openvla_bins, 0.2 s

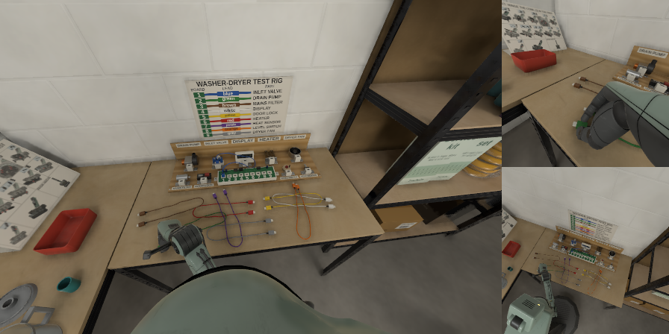R -357 315 673, -42 77 48, -46 -63 62, 3, tips 20 41 148, 22 71 149, 9 54 76, -13 51 67. Base. Head -17 46. Camera 1547, 0 -70 -72

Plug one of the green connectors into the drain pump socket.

134 111 136 128 158 160 0 128 127 128 127 130 129 128 128 128 128 128 128 128 128 128 128 128
